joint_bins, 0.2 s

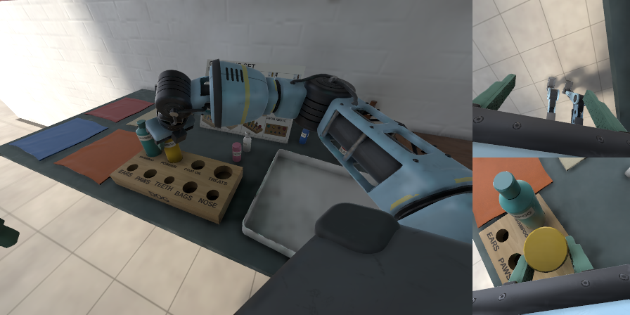R joints 131 30 -89 92 -112 73 -126, 667 -114 113, 55 11 -83, 20 -98 1, 47. L joints 151 46 -95 109 -68 97 -117, 472 214 180, 0 0 -100, 0 -100 0, 110. Torso joints 295. Base. Head -35 41. Camera 216 -49 403, 61 -44 -66, -58 -81 0

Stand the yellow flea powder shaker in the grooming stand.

127 128 127 129 126 127 129 99 128 128 128 128 128 128 128 255 128 128 128 128 128 128
